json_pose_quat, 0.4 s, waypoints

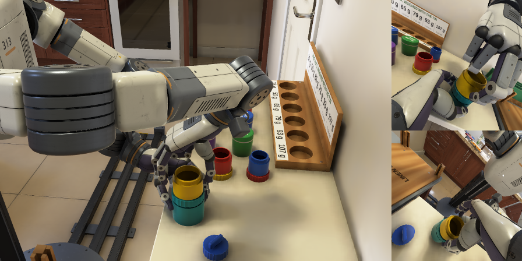R 483 -207 105, 0 1 -100, -100 4 0, 72, tips 15 3 125, 24 90 125, 7 90 125, -10 39 65, -22 39 59. L 483 -198 36, 32 -83 -45, -93 -36 0, 58, tips 16 -11 125, 24 -84 126, 6 -84 125, -11 -43 56, -22 -42 51. Base. Camera 480 -784 582, 3 84 -54, 100 -4 0
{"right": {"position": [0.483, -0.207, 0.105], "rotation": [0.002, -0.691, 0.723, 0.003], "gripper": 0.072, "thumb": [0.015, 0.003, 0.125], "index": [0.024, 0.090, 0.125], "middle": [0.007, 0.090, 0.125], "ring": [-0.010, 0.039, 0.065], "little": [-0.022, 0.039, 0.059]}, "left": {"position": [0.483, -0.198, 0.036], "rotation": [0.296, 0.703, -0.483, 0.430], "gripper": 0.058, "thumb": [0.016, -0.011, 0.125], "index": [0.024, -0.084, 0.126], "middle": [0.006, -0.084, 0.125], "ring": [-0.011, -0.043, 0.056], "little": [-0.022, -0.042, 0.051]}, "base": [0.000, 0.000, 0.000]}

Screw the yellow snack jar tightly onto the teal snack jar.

{"right": {"position": [0.484, -0.209, 0.106], "rotation": [-0.001, -0.946, 0.325, 0.002], "thumb": [0.015, 0.004, 0.125], "ring": [-0.010, 0.040, 0.065], "little": [-0.021, 0.039, 0.059]}, "left": {"gripper": 0.043, "thumb": [0.018, -0.043, 0.118], "index": [0.023, -0.066, 0.124], "middle": [0.006, -0.069, 0.122], "ring": [-0.010, -0.043, 0.056]}}
